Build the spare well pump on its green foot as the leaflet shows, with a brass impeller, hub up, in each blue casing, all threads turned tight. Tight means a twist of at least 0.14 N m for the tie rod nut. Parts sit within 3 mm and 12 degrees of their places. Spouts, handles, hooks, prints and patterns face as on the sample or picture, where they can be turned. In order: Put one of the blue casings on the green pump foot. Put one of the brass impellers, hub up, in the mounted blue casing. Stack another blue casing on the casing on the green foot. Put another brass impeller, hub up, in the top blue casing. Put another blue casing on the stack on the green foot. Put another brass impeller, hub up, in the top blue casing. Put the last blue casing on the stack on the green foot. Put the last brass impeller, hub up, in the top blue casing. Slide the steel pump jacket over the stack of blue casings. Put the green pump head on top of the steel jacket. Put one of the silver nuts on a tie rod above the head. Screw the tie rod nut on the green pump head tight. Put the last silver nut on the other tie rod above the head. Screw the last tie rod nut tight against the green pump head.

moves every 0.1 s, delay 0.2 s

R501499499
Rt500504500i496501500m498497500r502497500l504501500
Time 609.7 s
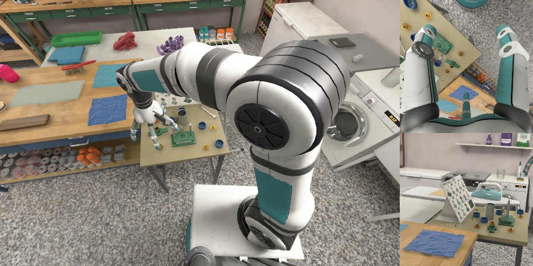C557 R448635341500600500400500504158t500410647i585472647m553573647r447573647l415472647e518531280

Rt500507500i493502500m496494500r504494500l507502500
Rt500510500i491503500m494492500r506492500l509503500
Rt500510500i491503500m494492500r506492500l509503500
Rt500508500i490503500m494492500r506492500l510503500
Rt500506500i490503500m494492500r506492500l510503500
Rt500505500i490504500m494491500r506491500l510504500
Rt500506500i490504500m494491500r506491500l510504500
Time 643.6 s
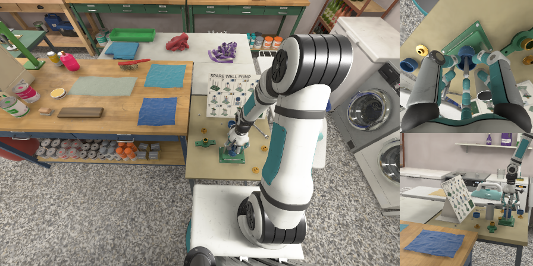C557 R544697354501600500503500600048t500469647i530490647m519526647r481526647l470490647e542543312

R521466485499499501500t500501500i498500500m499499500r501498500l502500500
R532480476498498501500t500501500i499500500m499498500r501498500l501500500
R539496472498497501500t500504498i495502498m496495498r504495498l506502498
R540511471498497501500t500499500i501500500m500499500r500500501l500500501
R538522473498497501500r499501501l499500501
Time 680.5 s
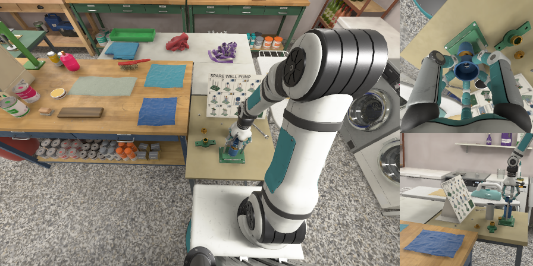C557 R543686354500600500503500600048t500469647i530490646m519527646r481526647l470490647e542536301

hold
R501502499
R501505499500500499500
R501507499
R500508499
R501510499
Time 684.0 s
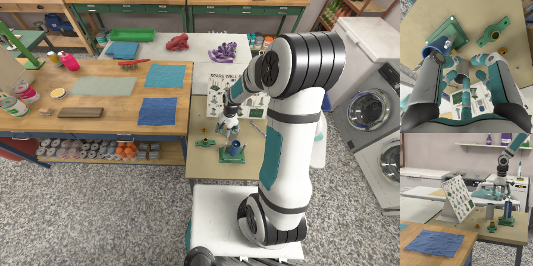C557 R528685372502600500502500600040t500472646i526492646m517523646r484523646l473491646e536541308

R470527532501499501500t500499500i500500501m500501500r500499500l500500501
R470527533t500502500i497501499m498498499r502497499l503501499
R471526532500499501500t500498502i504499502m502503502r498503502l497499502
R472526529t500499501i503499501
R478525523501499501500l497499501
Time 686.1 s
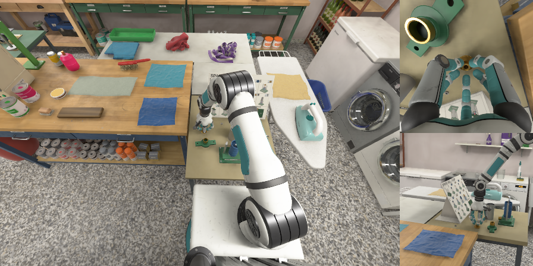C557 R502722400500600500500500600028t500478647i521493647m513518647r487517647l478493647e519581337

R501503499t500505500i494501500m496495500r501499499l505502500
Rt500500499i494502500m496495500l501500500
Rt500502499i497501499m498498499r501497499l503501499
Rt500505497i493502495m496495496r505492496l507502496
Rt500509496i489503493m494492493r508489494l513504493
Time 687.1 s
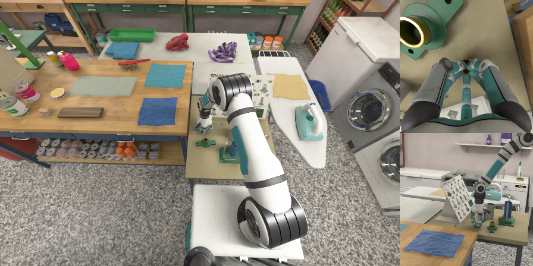C557 R502726400500600500500500600013t500485646i513496647m508511646r492513647l484495647e519584338

R521466478500492500500
R527465472500490500500
R529466469500489500500
R529466468500489499500
R530467468499489499500
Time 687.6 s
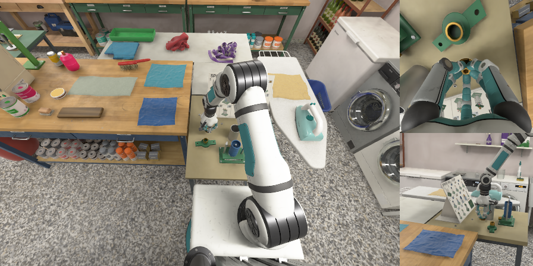C557 R509712392499600500489500599013t500485646i513496647m508511646r492513647l484495647e524567331

R530467468499488500500
R530468468499488500500i488504493r506487492
R531468467500488500500
R531470467500488499500
R531474467499488499500
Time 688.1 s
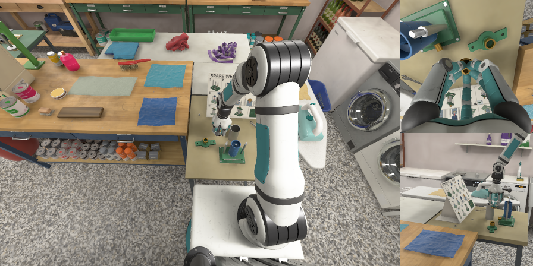C557 R523696377499600500470499595013t500485646i513496647m508511646r492512647l484495647e533548317

R530480468499489499500
R527492472500490500500
R522503477500492500500
R514509484499495500500
R508509491499497499500
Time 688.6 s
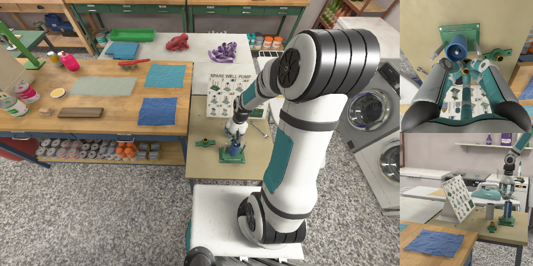C557 R539683360500600501450499587013t500485646i513496647m508511646r492512647l484495647e541536301

R504506496
hold
hold
hold
R501500499500498500500
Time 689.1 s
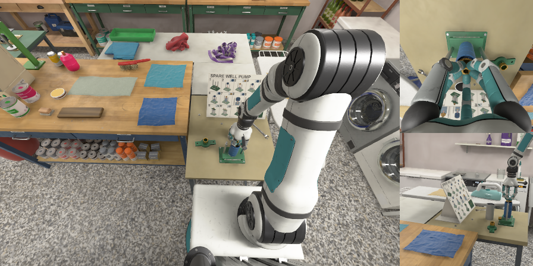C557 R544687354500600500444500583013t500485646i513496647m508511646r492512647l484495647e543537302

R501500499499497499500
R501500499499497498500
R500501499499497498500
R500504498i488503494m493491494
R501506498500499500500
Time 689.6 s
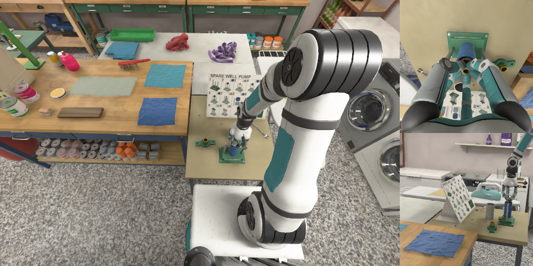C557 R544687354502600499441502581013t500485646i513496647m508511646r492512647l484495647e542537302

R501508499
R501507499
R501504499
hold
hold
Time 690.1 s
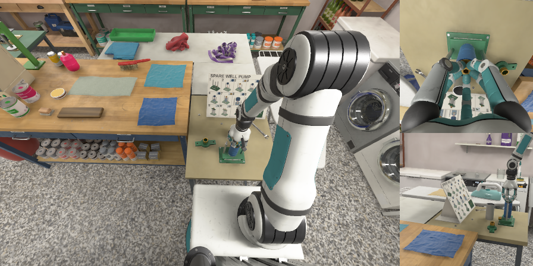C557 R544691354503600498440503580013t500485646i513496647m508511646r492512647l484495647e542539306

hold
Rt500504498i494501497m497495497r503493496l507503496
Rt500501500i499500500m500499500r500499500l501500500
Rt500499500i501500500m500501500r500501500l499500500
Rm500501500
Rt500499499i501500499m500501499r500500499l500500499
Rm501501499r499500499l499500499
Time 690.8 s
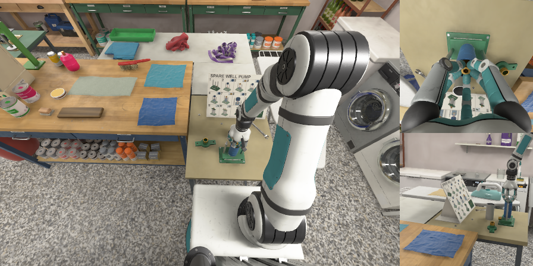C557 R544691354503600498440503580016t500483647i515495648m509512647r491514647l483494648e542539306

Rt500495499i505498499m503504499r497504499l496499499
Rt500496500i505498500m503504500r496504500
Rr497503500l498499500
R501497499t500498500i503499500m502503500r498502500l498499500
R501492499t500495500i505498500m504505500r497504500l496498500
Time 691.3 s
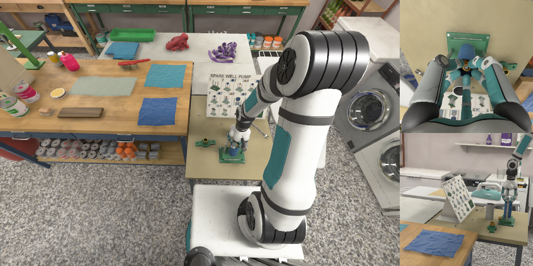C557 R544691354503600498440503580025t500479646i519494647m512516646r488517646l479494646e542539306

R501487500t500492500i508497500m505507500r495506500l492497500
R501481501t500490500i510497500m506509500r494508500l490497500
R502481508t500489500i511496500m507509500r493509500l489497500
R504486519t500489500i512496500m507510500r493510500l489497500
R505493527500501501500t500489500i512496500m507510500r493510500l489496500
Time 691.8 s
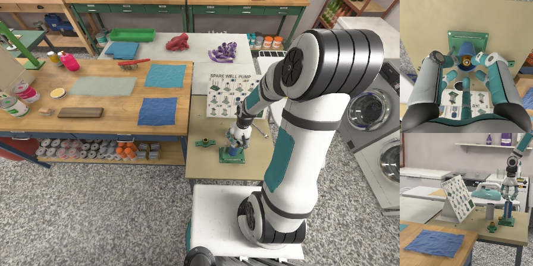C557 R544685355503600498440503580045t500469646i528491646m517524646r482524646l471491646e542537302

R506499531501502501500t500489500i511497500m507510500r493510500l489496500
R506504531501502501500t500491500i509497500r494508500l491497500
R506505530501502501500m504505500
R505505529i503499500
R504505527501501500500
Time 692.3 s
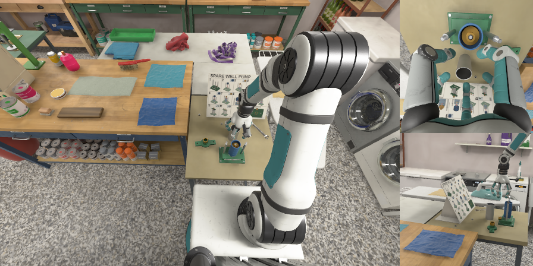C557 R546684370501600499442502581078t500452646i544486647m527538646r472538646l456486646e543540307

R504507523501501500500
R504508519501501501500
R503509514501501501500
R502510509
R501509505
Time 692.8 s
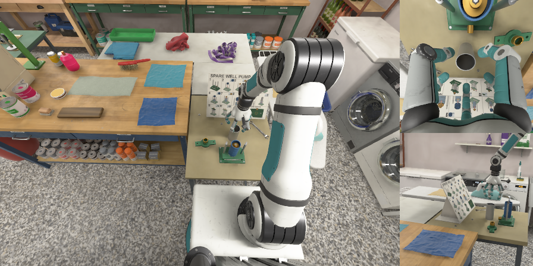C557 R548688383500600500443500583082t500451646i546485647m529539646r471539646l454485646e545547316

R501506502
R501503501
R501501499500501500500
R500500499
hold
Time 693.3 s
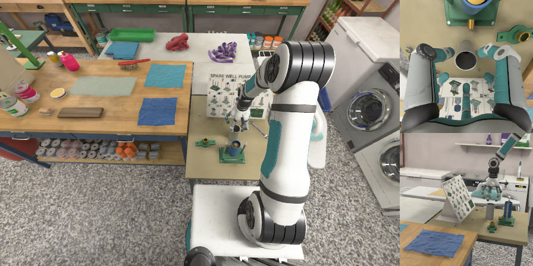C557 R548692386500600500444500583082t500451646i546485647m529540646r471539646l454485646e545551320

hold
hold
R501505499t500503500i497501500m498498500r502498500l503501500
R502512499t500504500i495502500m498497500r503496500l504501500
R502518499t500504500l504501500
R501520499t500504500i495502500m498497500r503496500l504501500
